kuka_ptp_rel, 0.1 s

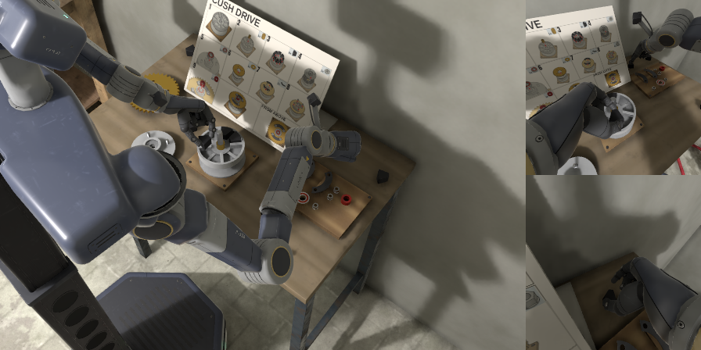R joints 37 40 -68 75 5 -55 90, 649 -185 54, 37 38 -85, 72 -69 0, 21, tips 15 21 125, 15 73 125, 6 43 74, -10 40 66, -21 39 59. L joints 55 72 -121 127 16 -47 106, 368 31 131, -5 -53 -85, -100 9 0, 12, tips 15 -28 124, 15 -66 125, 6 -45 63, -10 -42 56, -22 -41 51. Torso joints 661. Base. Camera -115 -685 1226, 39 40 -83, 72 -69 0

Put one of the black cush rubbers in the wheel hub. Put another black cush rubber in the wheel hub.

R: PTP_REL {A1 -0.03, A2 -0.05, A3 -0.02, A4 -0.18, A5 -0.05, A6 0.18, A7 0.04}
R: GRIP(21.3)
L: PTP_REL {A1 -0.56, A2 -0.18, A3 -0.85, A4 -0.73, A5 -0.99, A6 0.24, A7 0.89}
L: GRIP(0.0)
SET_torso({t1 1.0})
